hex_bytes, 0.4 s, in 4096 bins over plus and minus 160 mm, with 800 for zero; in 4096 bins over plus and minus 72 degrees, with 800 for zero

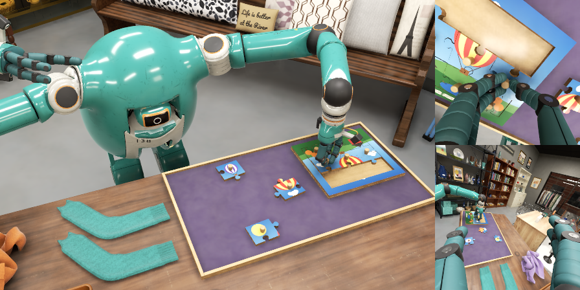R -323 434 753, 98 12 -13, -8 -36 -93, 126, tips 0 -75 146, 12 74 147, -12 74 147. L 298 829 898, 4 100 3, -65 5 -76, 2, tips 0 10 145, 12 -9 147, -12 -9 147. Base. Camera 873, -1 65 76, 100 2 0

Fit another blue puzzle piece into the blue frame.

800800800800800800000800800800800800800800800800801800833800800800F308008598158007AE80F8007B680D800800800
